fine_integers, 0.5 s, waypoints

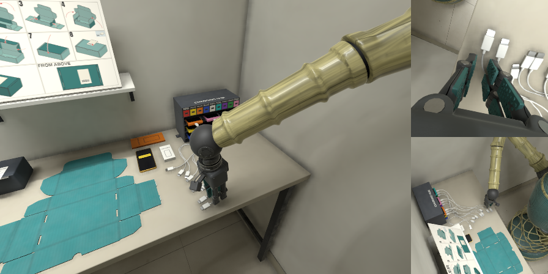R 532 -20 39, 9 -14 -99, 82 57 0, 22. Base. Camera 139 3 531, 83 3 -56, 3 -100 0
53152,-1985,3914,13834,26517,-1222,2153,0,0,0

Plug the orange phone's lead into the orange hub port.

52685,-1218,2291,13718,26577,-1209,2152,-2,0,-2
